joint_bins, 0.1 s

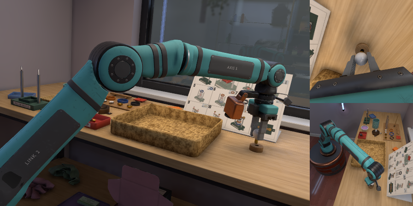R joints 39 36 59 0 85 -169, 792 -592 58, -1 0 -100, -76 -64 0, 33. Camera -238 -645 377, 88 40 -24, 43 -90 9

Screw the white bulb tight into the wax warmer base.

124 123 132 128 129 127 53
